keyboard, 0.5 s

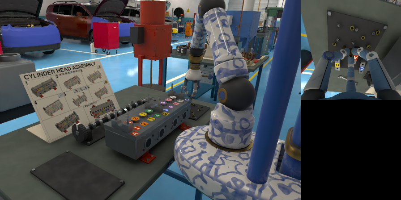R 239 416 1148, 0 100 0, -80 0 -61, 7, tips 0 -11 146, 9 5 146, -11 6 146. Base. Camera 507, 1 37 93, 100 -2 0

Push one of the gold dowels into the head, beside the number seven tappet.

> a48 r93 s41 x7
